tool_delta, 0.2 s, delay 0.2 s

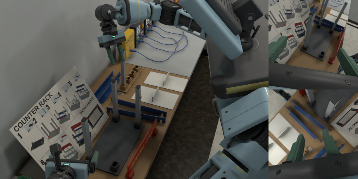R -79 706 1098, 23 91 -35, -83 -1 -56, 39. L -183 722 588, 7 40 91, 100 1 -8, 110. Base. Camera 986, 0 62 78, 100 1 0

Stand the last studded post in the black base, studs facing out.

R468465484485508529497 L500500500 B500500500
